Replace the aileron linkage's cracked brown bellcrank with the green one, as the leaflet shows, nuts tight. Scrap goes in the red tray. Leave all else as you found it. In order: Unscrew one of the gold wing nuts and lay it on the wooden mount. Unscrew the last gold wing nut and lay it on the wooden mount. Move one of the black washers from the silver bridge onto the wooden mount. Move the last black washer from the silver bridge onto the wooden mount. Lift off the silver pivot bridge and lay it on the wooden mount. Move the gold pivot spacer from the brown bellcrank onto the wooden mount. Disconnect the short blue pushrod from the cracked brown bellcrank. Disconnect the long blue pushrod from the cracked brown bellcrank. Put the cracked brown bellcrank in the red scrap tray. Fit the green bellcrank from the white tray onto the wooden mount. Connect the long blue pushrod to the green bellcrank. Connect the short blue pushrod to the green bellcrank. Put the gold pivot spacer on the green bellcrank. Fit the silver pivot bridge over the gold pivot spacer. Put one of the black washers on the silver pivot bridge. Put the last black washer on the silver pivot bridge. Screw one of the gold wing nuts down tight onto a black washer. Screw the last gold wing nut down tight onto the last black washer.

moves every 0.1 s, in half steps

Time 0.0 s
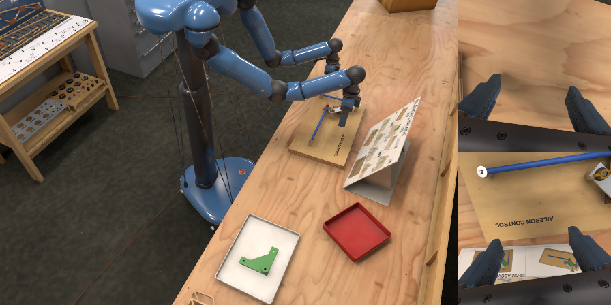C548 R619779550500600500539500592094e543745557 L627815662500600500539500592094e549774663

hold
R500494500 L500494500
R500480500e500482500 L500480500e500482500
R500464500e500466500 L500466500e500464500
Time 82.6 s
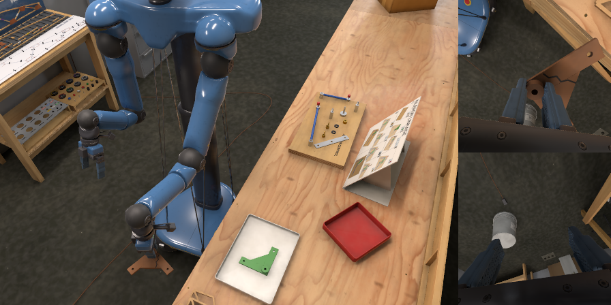C548 R353781481488594467580489440094e383773561 L425793399500600500500500400025e459753470

L597506517500482500500
L603506519500482500500
L603506521498480499500
L601506520496478501500
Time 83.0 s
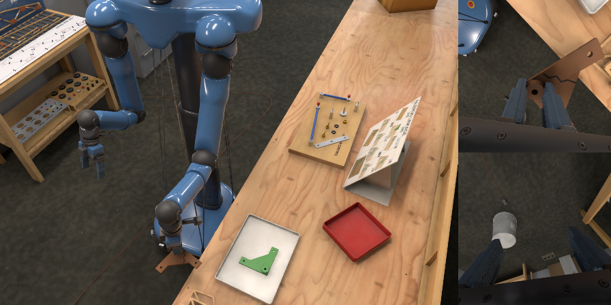C548 R353781481488594467580490440094e383773561 L448794403499600499514499401025e470760477

L601506518496478501500
L601508520496476501500
L601508520496476499500
L601506518496476499500
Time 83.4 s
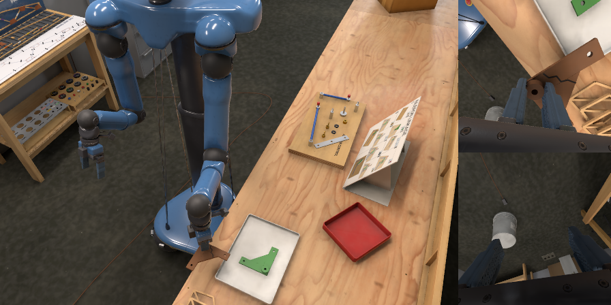C548 R353781481488594467580489440094e383773561 L470796407499600495532496405025e479765484

L601506518498474499500
L601506518501474498500
L601506518501474498500
L601506518503474499500
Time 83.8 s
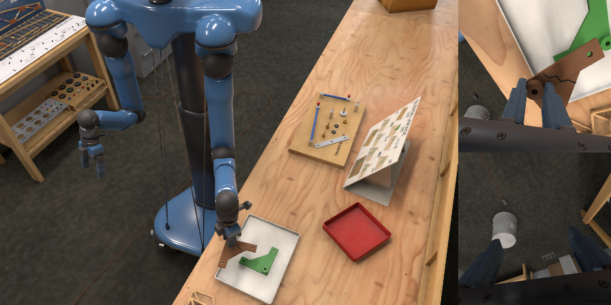C548 R353781481488594467580490440094e383773561 L493798411500600495551495414025e486767489

L599506518502474501500
L599506518504474501500
L601506520506474500500
L603506519504474499500
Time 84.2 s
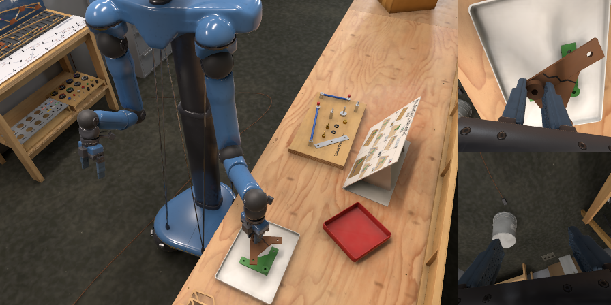C548 R353781481488594467580489440094e383773561 L516799415500600498567499426025e494766488

L601506518504474499500
L601504518503474499500
L601504518500476500500
L601506518500476500500
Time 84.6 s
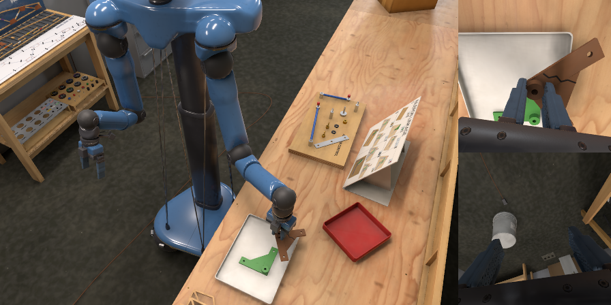C548 R353781481488594467580489440094e383773561 L539801419499600500580501440025e503764487

L601506520501476498500
L601504518499478497500
L599504518499480497500
L599506518501480498500
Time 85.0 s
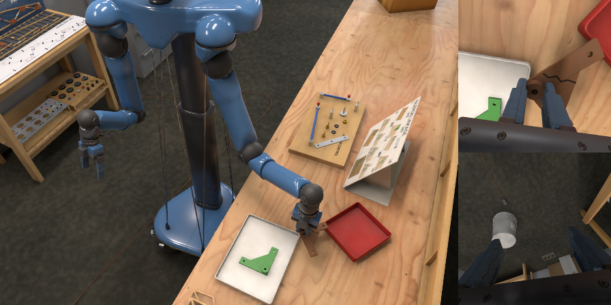C548 R353781481488594467580489440094e383773561 L561803423500600500589500455025e513760485

L601506518501480498500
L601504518498480499500
L595504519498482499500
L579502515501486498500
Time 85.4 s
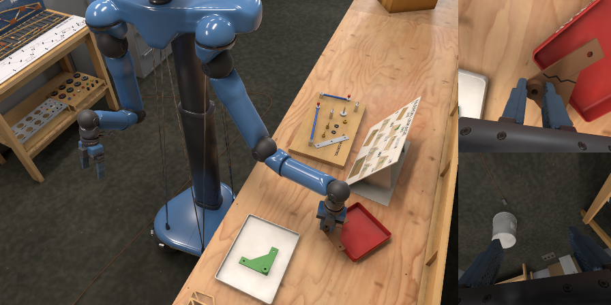C548 R353781481488594467580490440094e383773561 L584805427499600500595501469025e526752482

L562502510501490498500
L534500505
hold
hold
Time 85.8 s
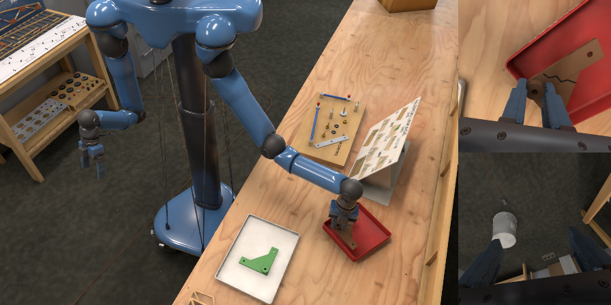C548 R353781481488594467580490440094e383773561 L593805428500600500596500474025e532747481

hold
hold
hold
L511502512500498500500
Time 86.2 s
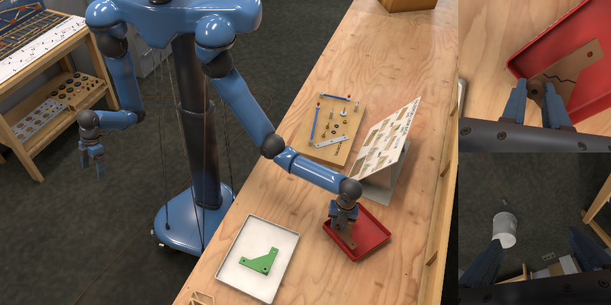C548 R353781481488594467580490440094e383773561 L592805428500600500596500474025e532747481

L522506522500496500500
L522516522500496500500
L514528515
L506536508499498497500
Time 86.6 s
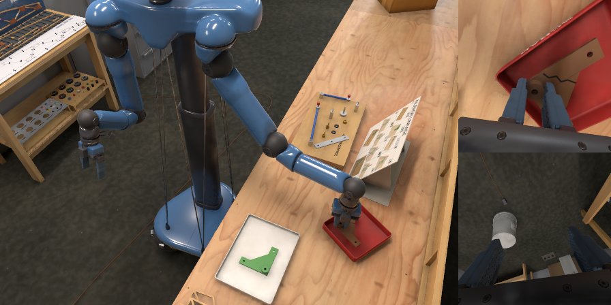C548 R353781481488594467580490440094e383773561 L596809432499600500597501476025e534746482

L501538503
L499532502
L500522500
L500512500
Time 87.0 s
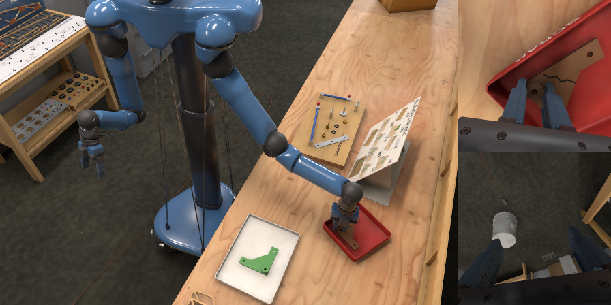C548 R353781481488594467580490440094e383773561 L597817433500600500597500477025e534746482

L500506500500500500513
hold
hold
hold
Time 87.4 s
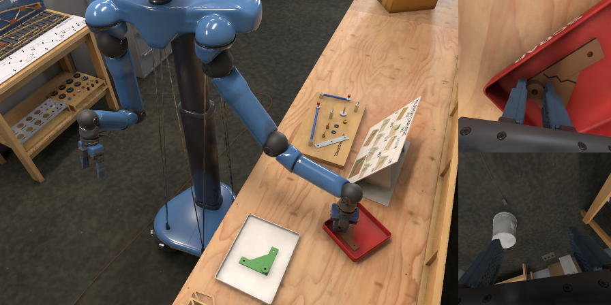C548 R353781481488594467580490440094e383773561 L597817433501600500597499476025e535746482

hold
hold
hold
hold
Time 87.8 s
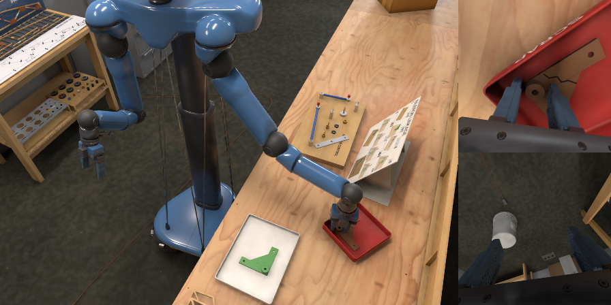C548 R353781481488594467580490440094e383773561 L597817433500600500597500477038e535746482

L500468500
L494442498500502500506
L469450486500512500500
L440470470500522500500
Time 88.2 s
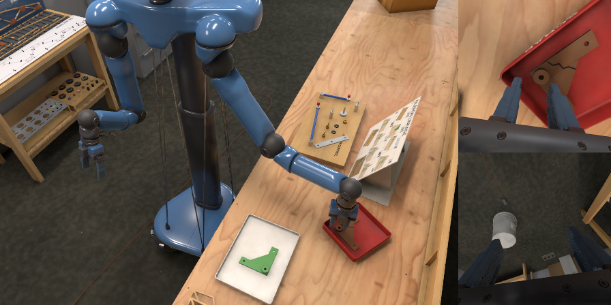C548 R353781481487594467580490440094e383773561 L592808431501600500596499470038e532749482

L421486457502528501500
L414496453502530501500
L412502454500530500500
L412504454499530502500
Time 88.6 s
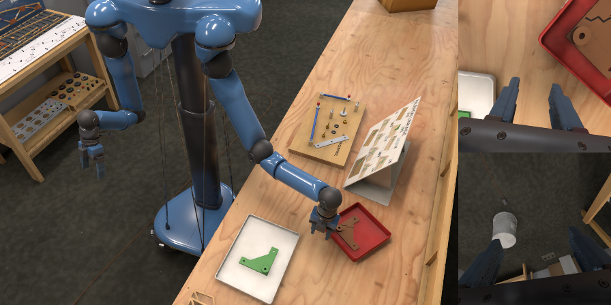C548 R353781481488594467580490440094e383773561 L573807421501600500586499449044e521754481

L414504455499530502500
L414502455500532500500
L412504454500532500500
L414504453499532502500
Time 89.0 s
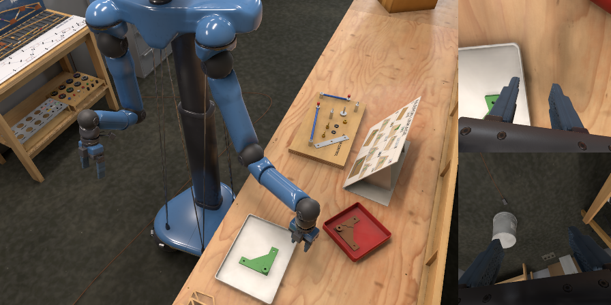C548 R353781481488594467580490440094e383773561 L553808410501600500571499430044e512757478

L414504455499532502500
L414504455500532500500
L414504455500532500500
L414502455500532500500
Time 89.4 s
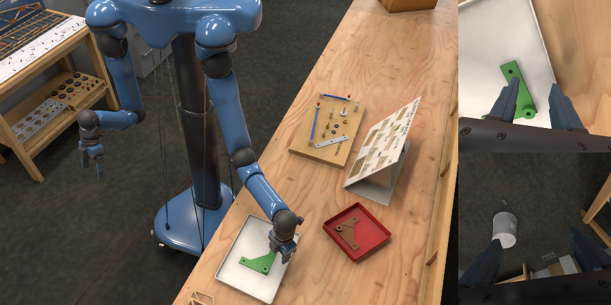C548 R353781481488594467580490440094e383773561 L536809401501600500554500416044e504757475

L414502455499532502500
L418502456499530502500
L430502462500526500500
L448502472500522500500
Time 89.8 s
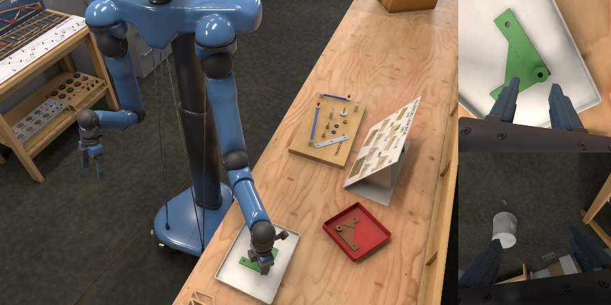C548 R353781481488594467580490440094e383773561 L518810392501600500534500406044e498755469

L473500487499512502500
hold
hold
L502500501
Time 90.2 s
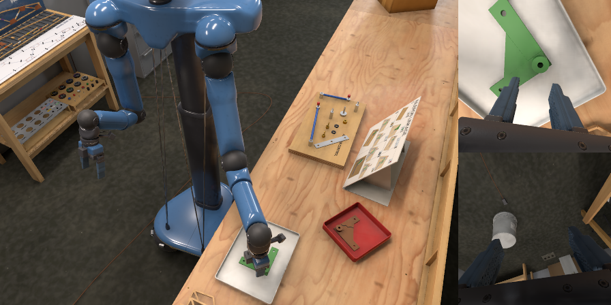C548 R353781481488594467580490440094e383773561 L515810391500600500528500404044e496755468

L502502501
L514506502
L528512505500498500500
L534514507500496500500
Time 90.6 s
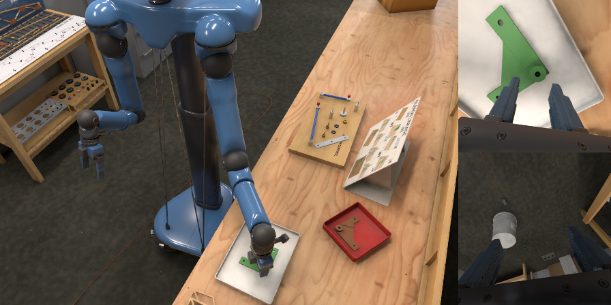C548 R353781481488594467580490440094e383773561 L519812391500600500530500404044e498754468

L531516508500496500500
L520522504
L506526502
L500518500
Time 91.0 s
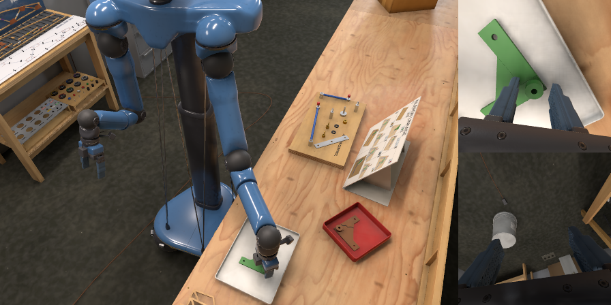C548 R353781481488594467580490440094e383773561 L522817392500600500531500405044e500754468

L498508499
hold
hold
L501500503500500500460
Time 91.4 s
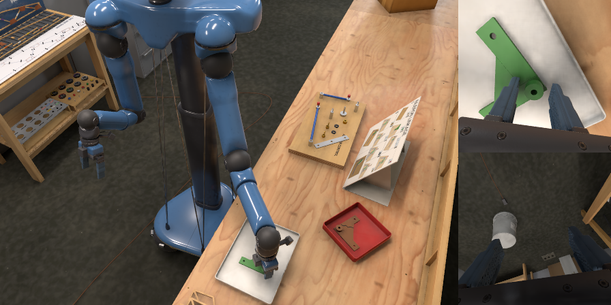C548 R353781481488594467580490440094e383773561 L522817392500600500531500405044e500754468

L499500502500500500460
L500500500500500500460
hold
L500498500500500500463
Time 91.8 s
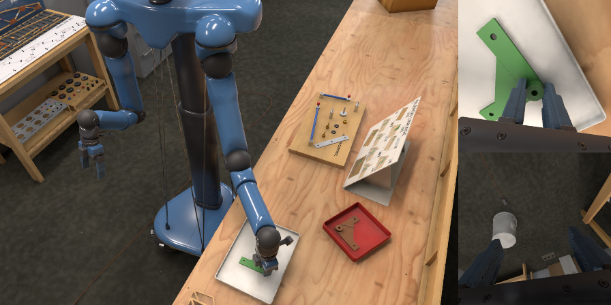C548 R353781481488594467580490440094e383773561 L522817392500600500531500405025e500754468

hold
hold
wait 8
L499494502
L494486500500504500500
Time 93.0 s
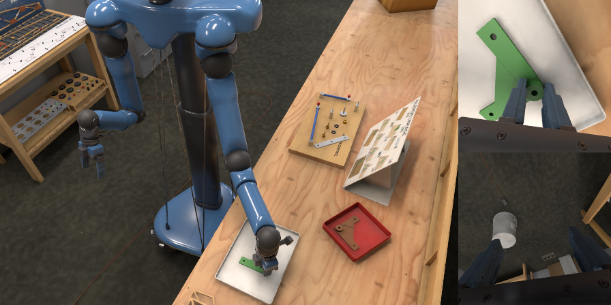C548 R353781481488594467580490440094e383773561 L522817392500600500531500405025e500754469

L467470491500526500500
L438454484500550500500
L418448480500560500500
L410450479500562500500
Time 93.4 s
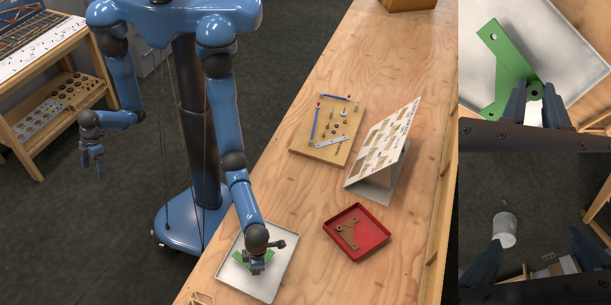C548 R353781481487594467580490440094e383773561 L510808389500600500499500400025e495754467

L407452476500564500500
L409454476500564500500
L411456477500562500500
L413456478500562500500
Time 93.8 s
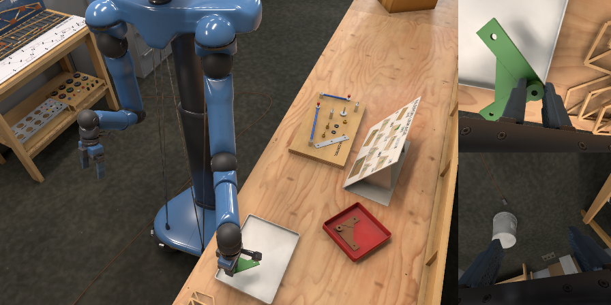C548 R353781481488594467580490440094e383773561 L492799385500600499457500410025e486752463

L426462482502558501500
L446472486501552503500
L470484494499530502500
L492494499500510500500
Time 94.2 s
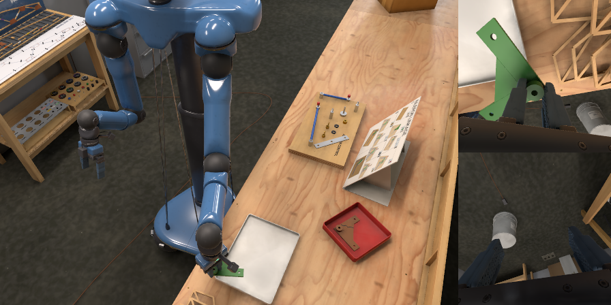C548 R353781481488594467580490440094e383773561 L477792381500600500424500435025e481748460

hold
hold
hold
hold
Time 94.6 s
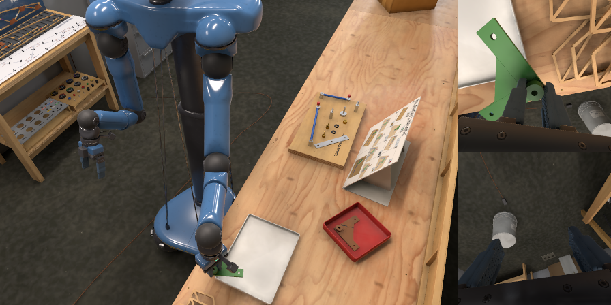C548 R353781481488594467580490440094e383773561 L477792381500600500423500436025e481748459

B499500504
B494500516
B487500531
B482500546
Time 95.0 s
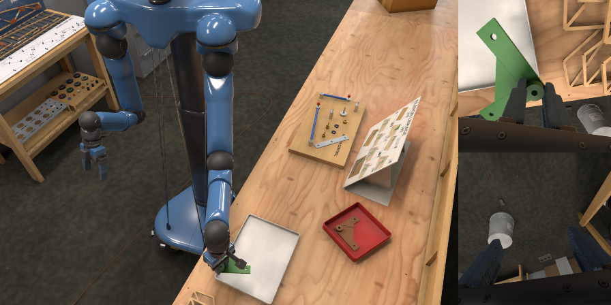C548 R356781479489594467582489443094e384773561 L483793383500600500425500433025e487748464

B478501557
B475501563
B474500565
B475500563
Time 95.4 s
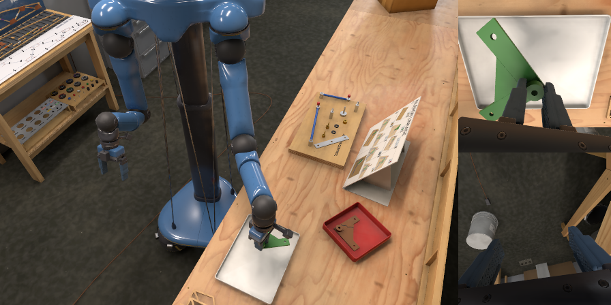C548 R376781476495594465590490459094e388773560 L519792404500600500439500421025e508748485

B478500556
B483500544
B489500529
B495500513
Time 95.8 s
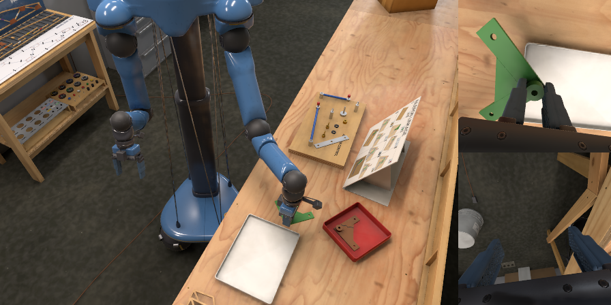C548 R393781476500594465596490474094e391773560 L546792429500600499452499412025e520748502

B497501510
B493504522
B487506538
B482508550
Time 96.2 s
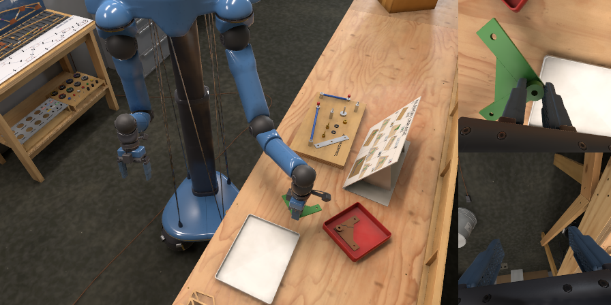C548 R401782474504594466598489481094e394773560 L556793437500600501459501409025e526748511

B478510559
B475511565
B476510566
B478509562
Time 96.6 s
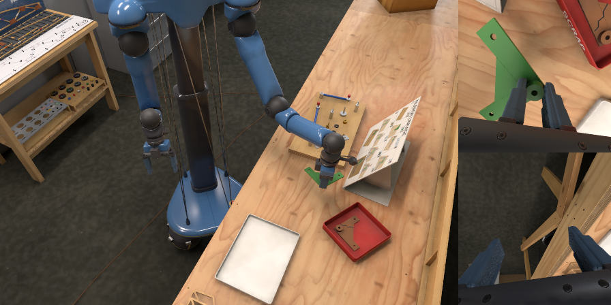C548 R428781480510594466599490500094e403773561 L587792475500600500477499403025e542748539

B481507553
B486506541
B492504526
B496502512
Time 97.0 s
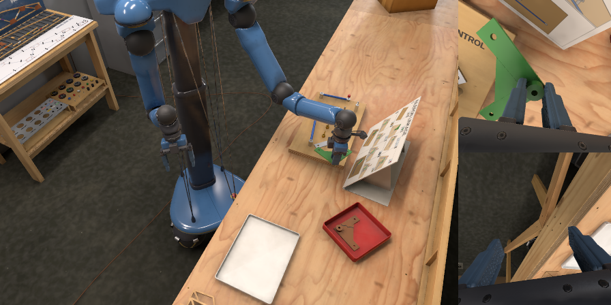C548 R443781485514594468599490513094e408773562 L601792500500600499490499401025e549748558

B497503512
B494508525
B489512541
B484516553
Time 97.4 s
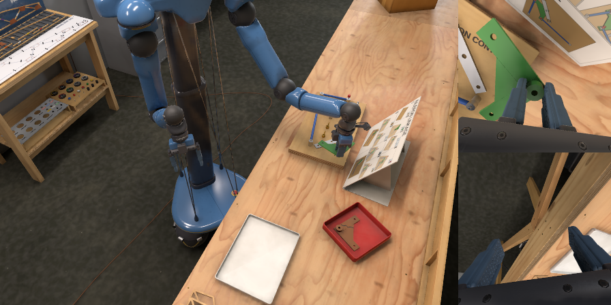C548 R453782487517594470597489520094e413773563 L610792514500600501497501400025e554748570

B482519561
B481520565
B481518564
B483516558
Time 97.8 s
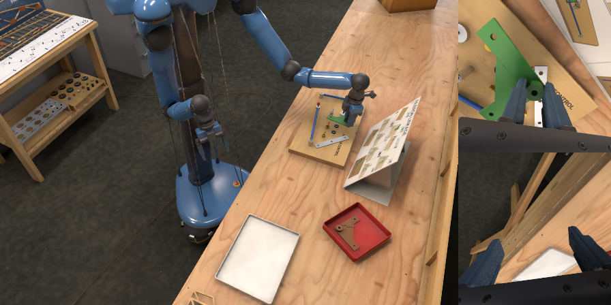C548 R480781504522594472591490539094e425773568 L629793561500600499517499401025e562748602

B487513548
B491509534
B495505518
hold
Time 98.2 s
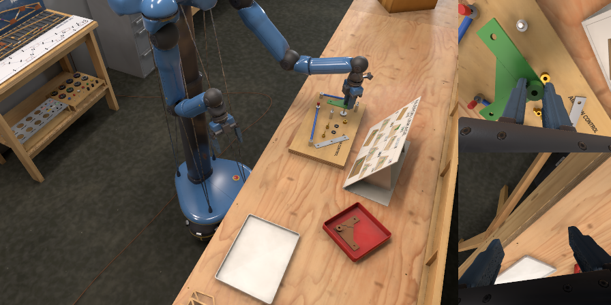C548 R492781513525594475587490549094e431773571 L634792586500600499528499404025e563748620

hold
hold
hold
hold
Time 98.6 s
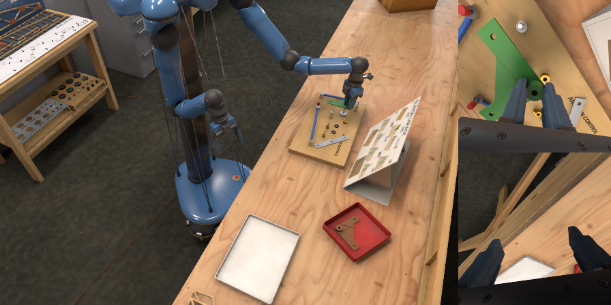C548 R492781512525594476587490549094e431773571 L634792585500600500528500404025e563748620

hold
hold
hold
hold
